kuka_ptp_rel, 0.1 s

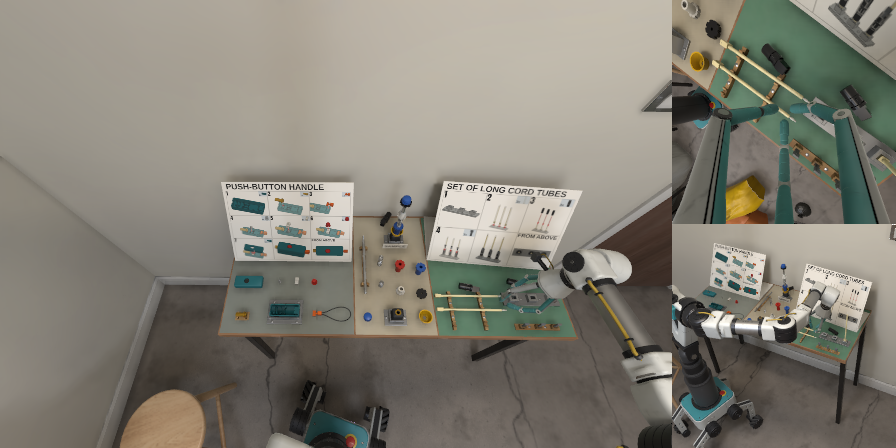R joints 104 62 -102 85 113 -81 90, 608 -389 73, -6 33 -94, 33 -88 -33, 20, tips 0 -16 200, 15 9 200, -14 9 200. Torso joints 261. Base. Camera 145 12 1011, 51 17 -84, 32 -95 -1

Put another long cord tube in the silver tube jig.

PTP_REL {A1 -1.77, A2 0.63, A3 1.09, A4 0.57, A5 3.36, A6 0.92, A7 -1.61}
GRIP(20.7)
